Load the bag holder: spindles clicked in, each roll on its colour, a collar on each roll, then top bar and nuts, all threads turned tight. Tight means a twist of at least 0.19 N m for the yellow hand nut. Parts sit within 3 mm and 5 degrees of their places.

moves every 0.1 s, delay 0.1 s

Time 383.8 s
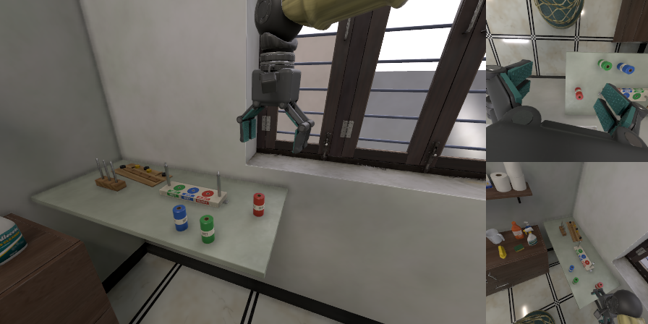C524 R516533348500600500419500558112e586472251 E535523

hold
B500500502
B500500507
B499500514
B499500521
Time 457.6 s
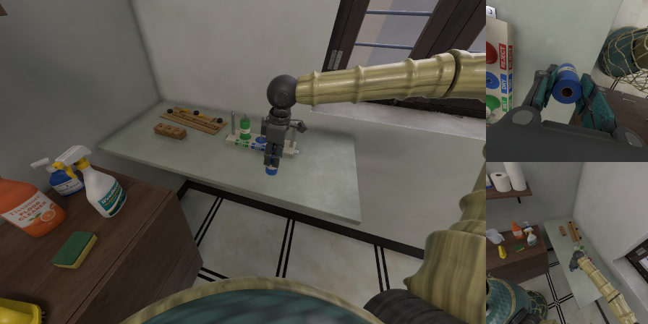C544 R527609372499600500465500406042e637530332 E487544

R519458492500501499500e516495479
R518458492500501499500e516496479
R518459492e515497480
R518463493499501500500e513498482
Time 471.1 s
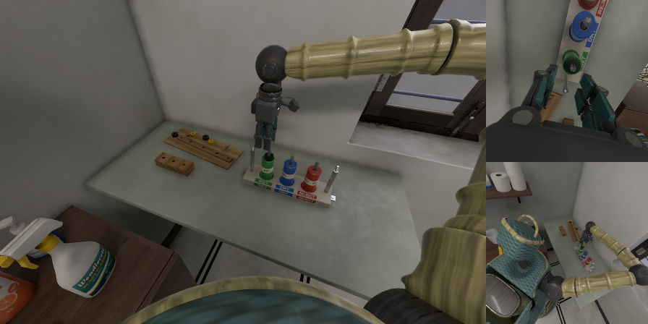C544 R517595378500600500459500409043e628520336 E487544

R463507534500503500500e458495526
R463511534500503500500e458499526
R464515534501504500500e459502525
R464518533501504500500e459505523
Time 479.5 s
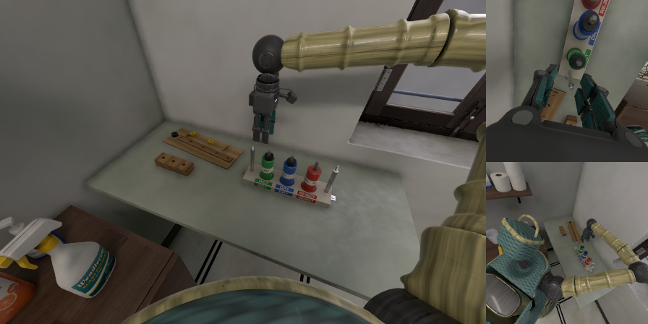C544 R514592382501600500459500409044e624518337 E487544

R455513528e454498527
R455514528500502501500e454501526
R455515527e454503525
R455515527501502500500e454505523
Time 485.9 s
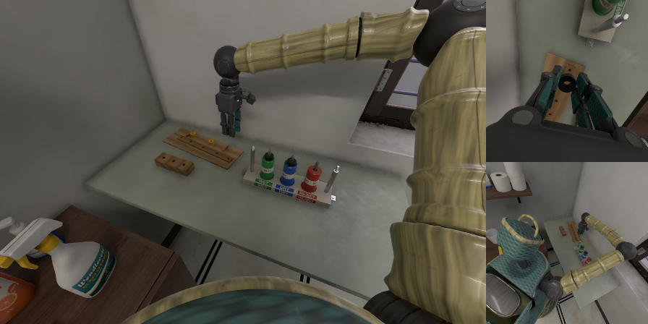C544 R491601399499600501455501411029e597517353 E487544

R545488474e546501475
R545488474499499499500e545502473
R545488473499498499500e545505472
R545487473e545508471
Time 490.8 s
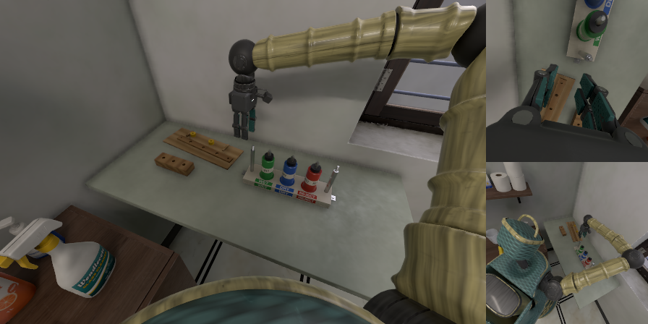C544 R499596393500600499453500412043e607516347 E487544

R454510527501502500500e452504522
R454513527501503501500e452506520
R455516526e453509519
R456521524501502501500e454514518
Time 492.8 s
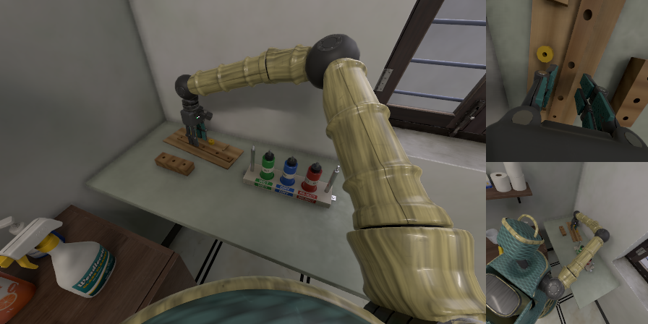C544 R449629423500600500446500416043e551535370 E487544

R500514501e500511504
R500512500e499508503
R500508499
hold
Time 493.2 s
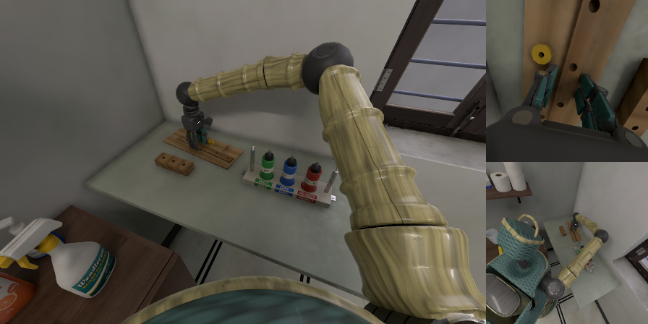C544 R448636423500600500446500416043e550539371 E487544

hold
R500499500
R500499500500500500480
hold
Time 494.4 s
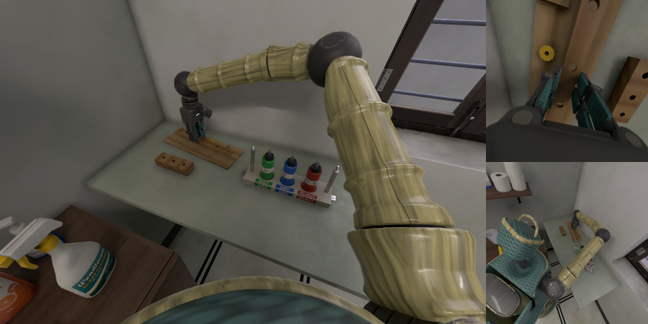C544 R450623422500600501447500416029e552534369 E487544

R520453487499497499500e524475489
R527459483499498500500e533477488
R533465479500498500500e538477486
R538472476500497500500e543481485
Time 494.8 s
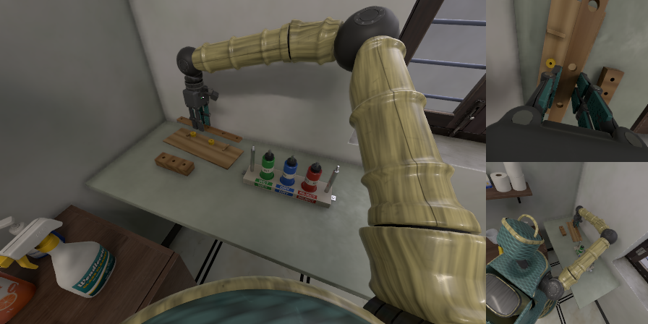C544 R459604416499600501450500414029e563523364 E487544

R541478474e545486485
R543484473499498499500e547490484
R544490472499497499500
R545495472
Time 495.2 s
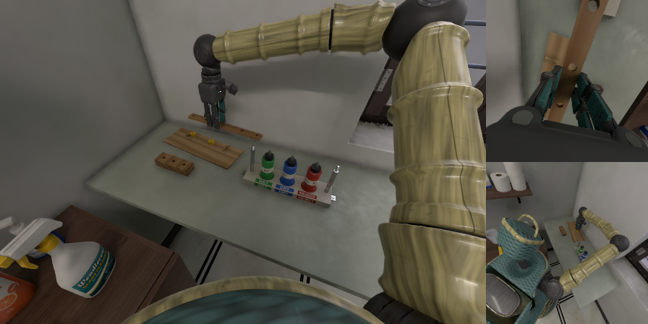C544 R477595405500600501453501412029e583516357 E487544

R545496471499498499500e548499481
R546499471499497499500
R546501472
R545501472499498500500e547507477
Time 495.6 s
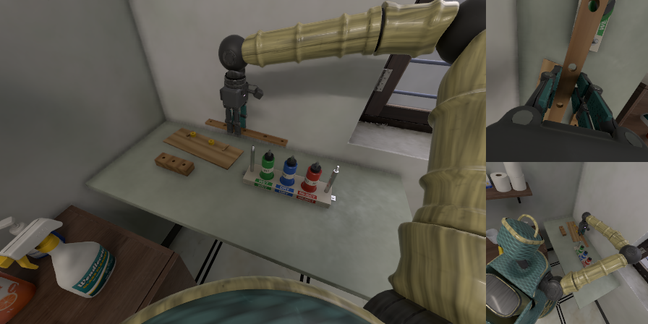C544 R497594392500600501457501410029e604515348 E487544

R545501471499497500500e547511476
R546502471499497499500e547513474
R546503471499498499500e545514472
R545503472499498499500e544517471
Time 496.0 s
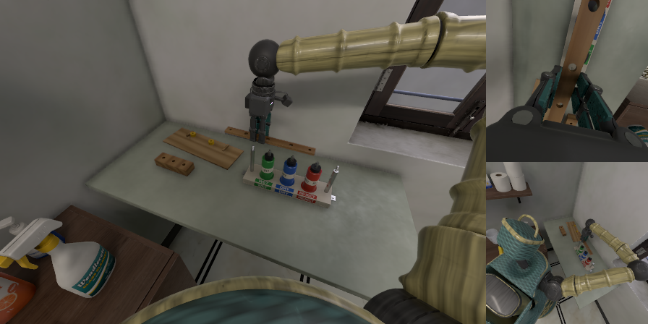C544 R516594380499600501460501408029e624519337 E487544

R542504473499498499500e541519472
R533506479
R522507486499499499500
R510505493
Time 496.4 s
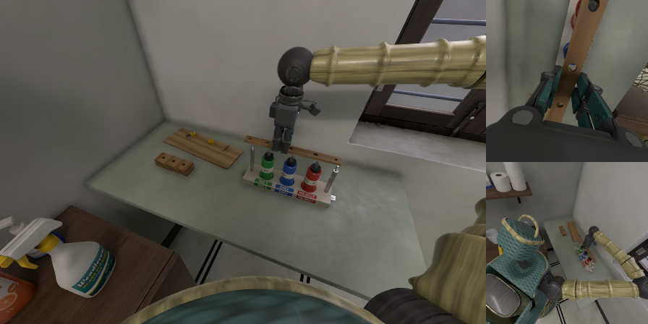C544 R532596370499600501462500407029e642526325 E487544

hold
R499500499
hold
hold
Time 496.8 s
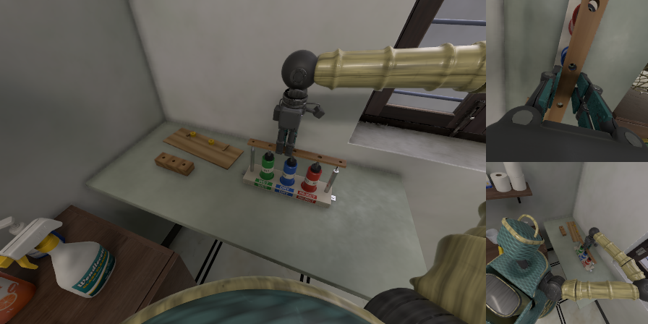C544 R534597369500600500463500407029e644528324 E487544

hold
R500503500
R500506500
R499507500
R499507500
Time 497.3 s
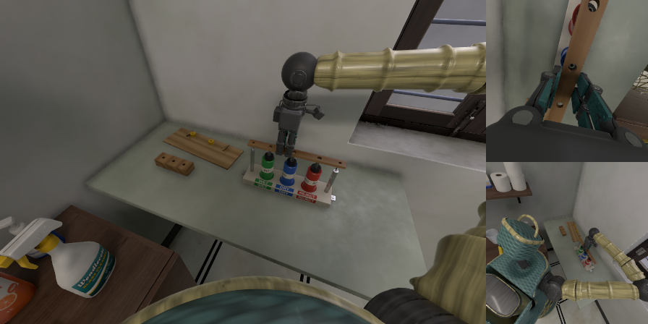C544 R534598369500600500463500407029e644528324 E487544

R499509500
R500510499
R500510499
R500509500
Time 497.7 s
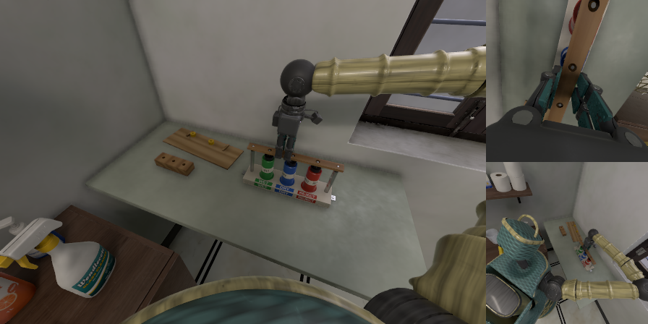C544 R534602369500600500463500407029e644529325 E487544

R499505500
hold
hold
hold
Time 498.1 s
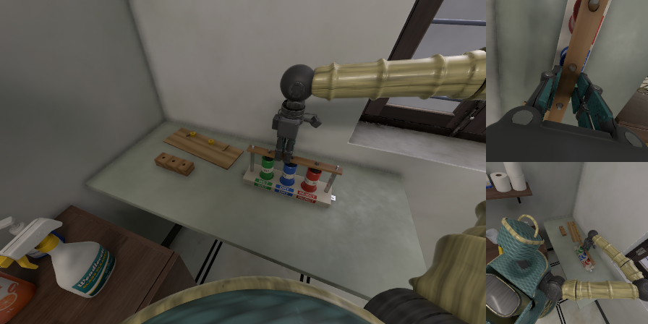C544 R534604369499600500463500407029e644530325 E487544

R500502500500500499511
hold
hold
hold
R500492500500498500500e501501499
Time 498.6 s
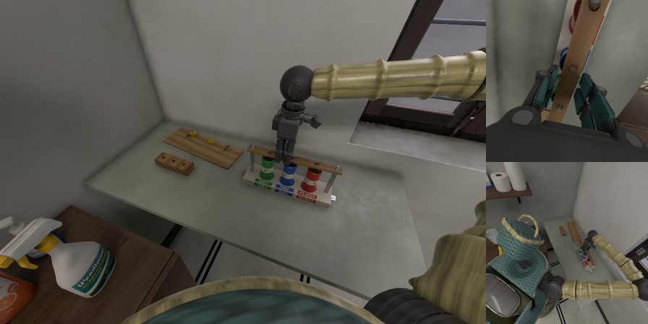C544 R534605369500600500463500407040e644530325 E487544

R499480500500496500500e502498497
R498467500500492500500e500492496
R497457501500487500500e498487495
R491458506500483500500e491485501
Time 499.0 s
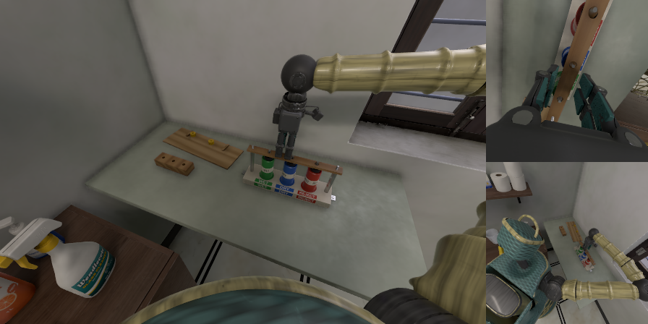C544 R534597369500600500469500405040e644528324 E487544

R482469514500481500500e481485511
R473488522500481499500e472487521
R466508527500481499500
R463520529500481500500
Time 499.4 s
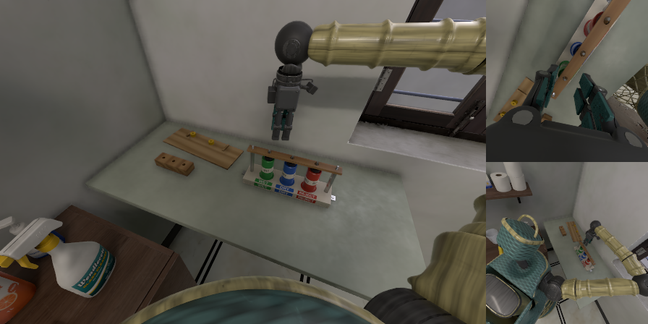C544 R527584375500600500495500400040e637522328 E487544

R463523530500481500500
R464523530500481500500e464505532
R464523530500482501500e465509531
R464523530501482501500e463510529
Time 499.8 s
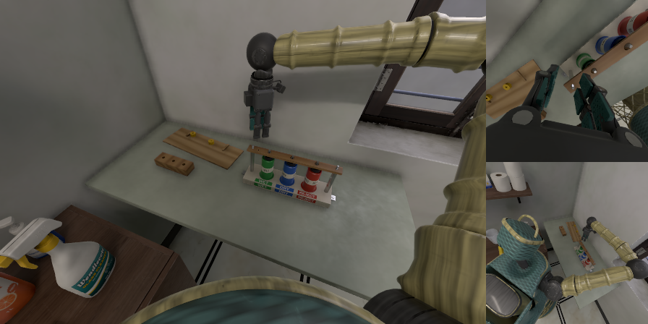C544 R511593387501600499524499403040e621521342 E487544

R464523530501481501500e463511527
R463523530501481501500e462512526
R463523530501481500500e461513525
R464523530501481500500e461515523
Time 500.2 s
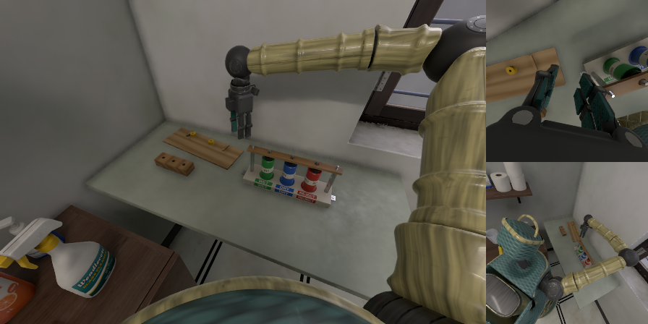C544 R494604402500600499553499415040e600527357 E487544

R464523530501482501500e462517521
R464523530501482501500e461518520
R464524529501481501500e460519519
R464525529501481500500e460520517
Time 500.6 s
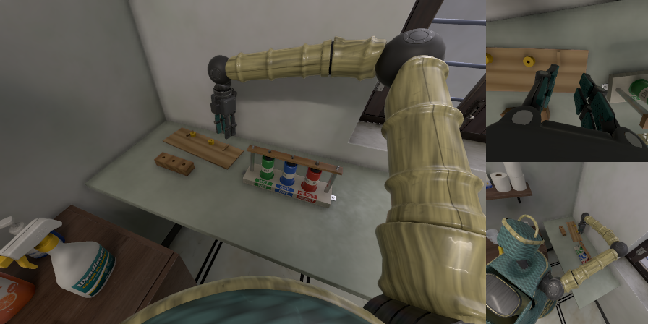C544 R478613415500600499574499433040e582535366 E487544

R465526528501482500500e461522515
R471524525501485500500e466521512
R479520518501490501500
R487513510501494501500
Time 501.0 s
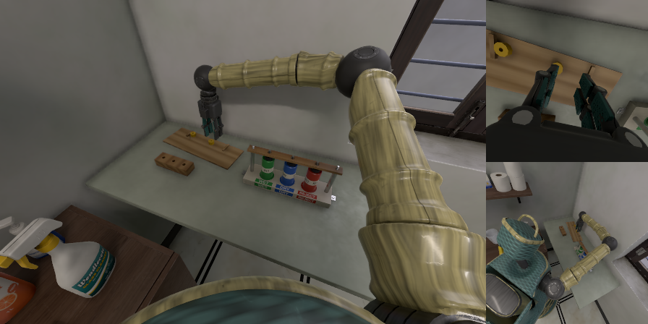C544 R466623425501600499588499452040e570542370 E487544

R495506504
hold
hold
R500510501
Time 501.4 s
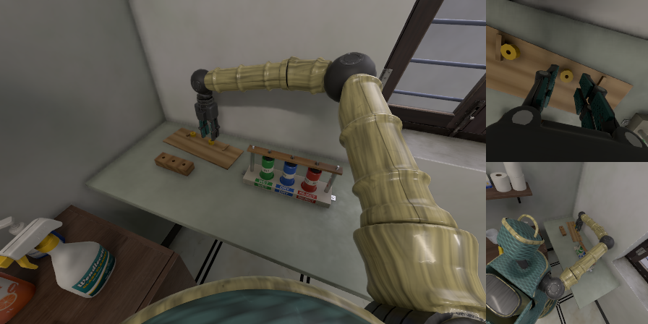C544 R463626428500600500590500457040e566544372 E487544

R500519501
R500522501
R500517501
R500509500e500508502
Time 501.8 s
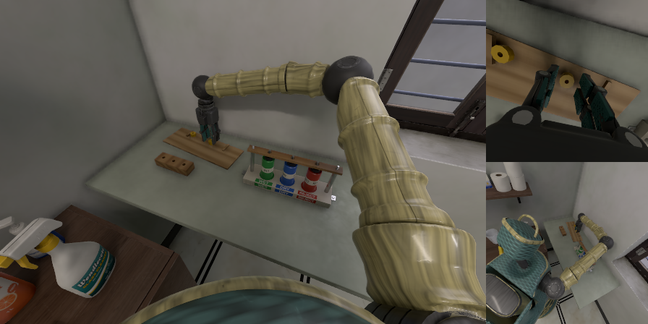C544 R463633429500600500590500457040e565548372 E487544

hold
hold
hold
hold
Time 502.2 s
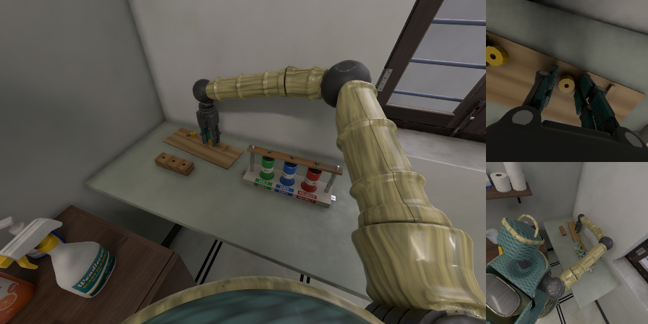C544 R463635429500600500590500456040e565549373 E487544

hold
R500500499500500500480
hold
R499499500
hold
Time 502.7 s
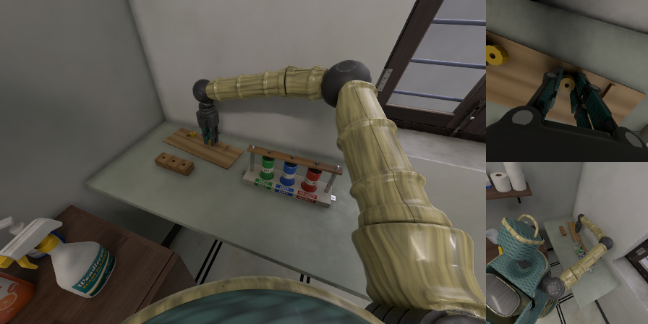C544 R463635429500600500590500456024e565549373 E487544

R500500500
hold
R501494498500499500500
R502483497500497500500
R508476492500492500500
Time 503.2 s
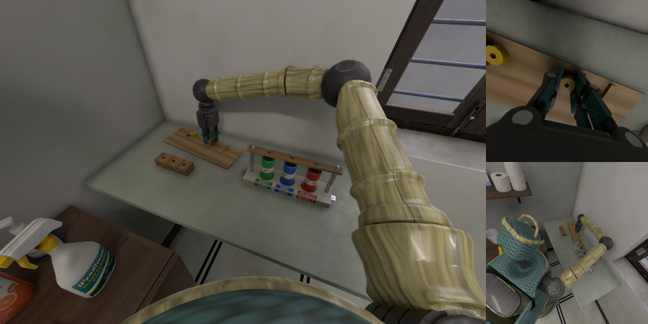C544 R463634428500600500590500457024e565548372 E487544

R515475484500486500500
R520478478500482500500e528489493
R522479476500481499500e531492492
R522480476499481499500
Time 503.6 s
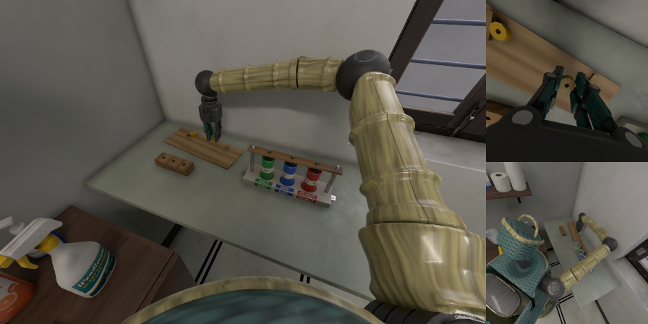C544 R470623421500600501598501478024e578542369 E487544

R522481476499481500500
R522481475499481500500
R523482475499482499500e530494489
R523482476499482499500e529496489
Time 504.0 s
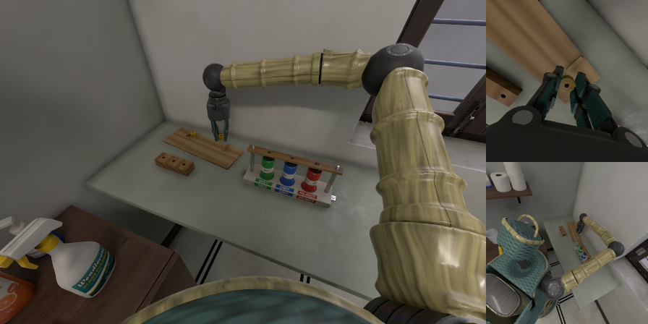C544 R478616412499600501600501503024e587538365 E487544

R523482476499481500500e529496488
R523482475499481500500e529495487
R523482475500481499500e527496487
R522482475500481499500e527497487
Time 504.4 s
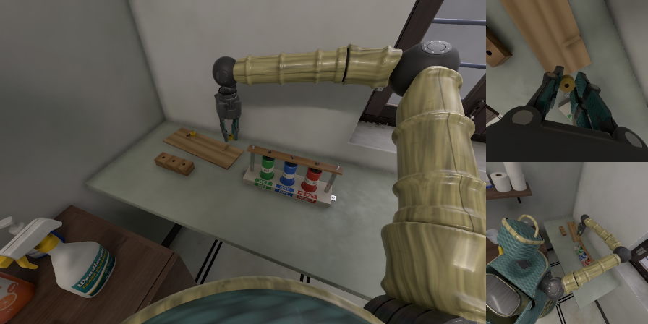C544 R488608402499600501595501530024e600536360 E487544

R522482475499481499500e527498486
R523482475499481500500
R523483475499481500500
R523483475499481499500
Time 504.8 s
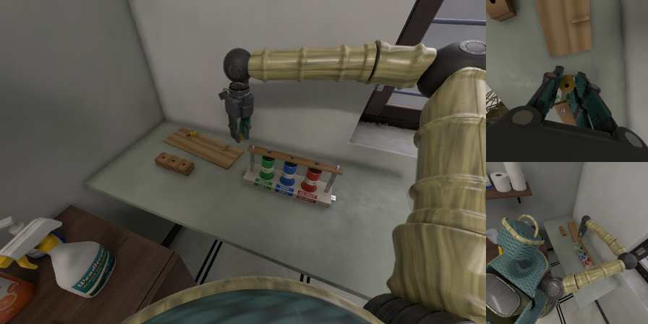C544 R498600391499600501583500556024e612535354 E487544

R523483475499482499500
R521488476499484499500e524504486
R518494480499488499500
R512499488499493500500
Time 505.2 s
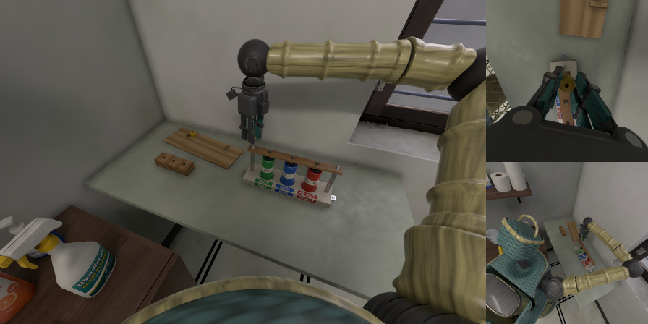C544 R509593379500600501564500577024e625536346 E487544

R505500495
hold
R499500499500500499500
hold
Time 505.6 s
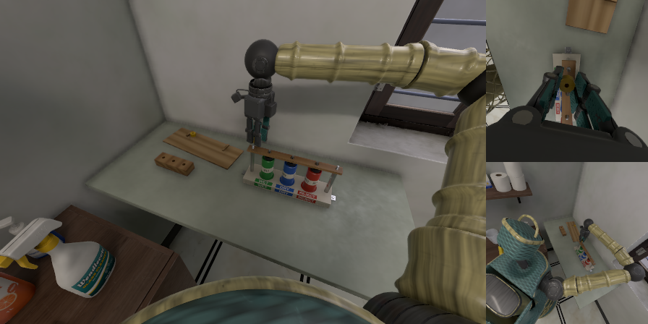C544 R511593377499600500561500579024e627536344 E487544

R497502501
R494507504
R492510506
R493509505
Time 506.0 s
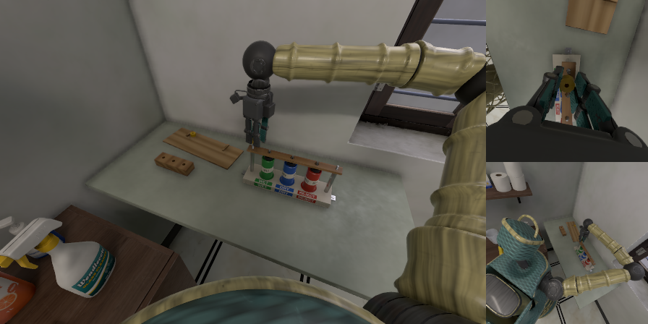C544 R510595378500600500561500580024e625536346 E487544

R496507502
R499507500
R499507500
R499508500
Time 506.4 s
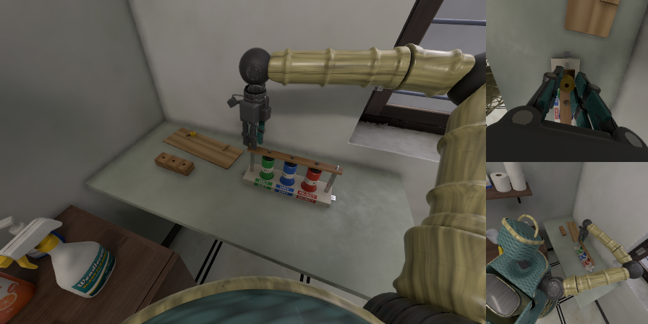C544 R508599379500600500561500580024e624537347 E487544

R500507500
R500503500
hold
hold
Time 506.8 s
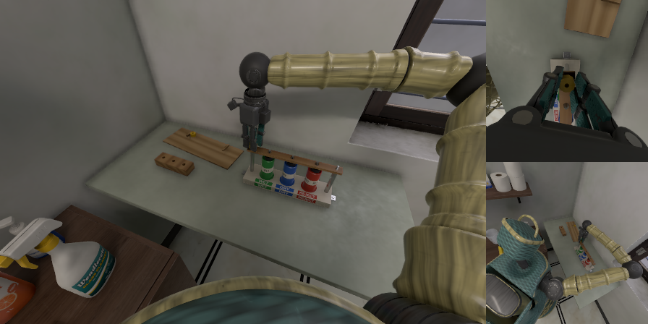C544 R508601379500600500561500580024e624537347 E487544

R500502500500509501500e501503500
R500502500500520501500
R500502500500534500500e500496499
R500502500500545500500
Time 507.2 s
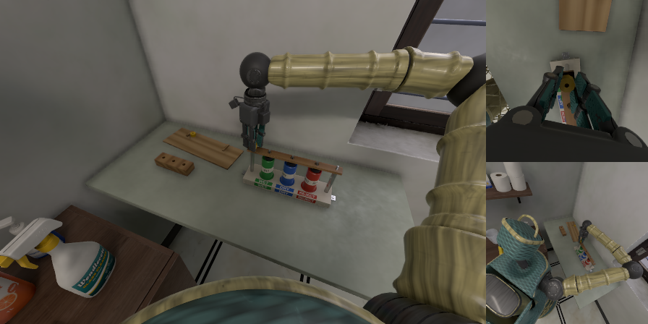C544 R508601379500600500575500566024e624537347 E487544

R499502500500551500500e499493498
R499502499500553500500
R499502499500553500500e499491497
R499502499500552500500
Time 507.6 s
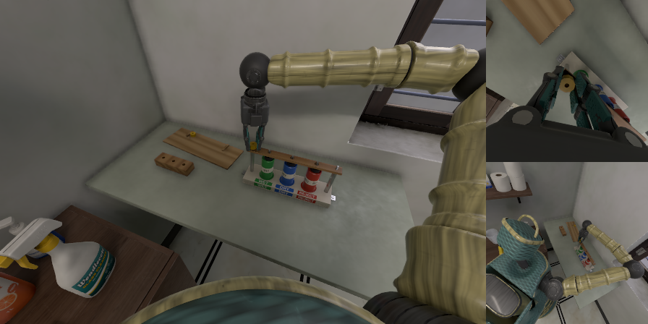C544 R508601379500600500600500496024e623534346 E487544

R499502499500552501500e499490496
R499502499500553500500
R499502500500553500500e498490497
R499502500501553501500
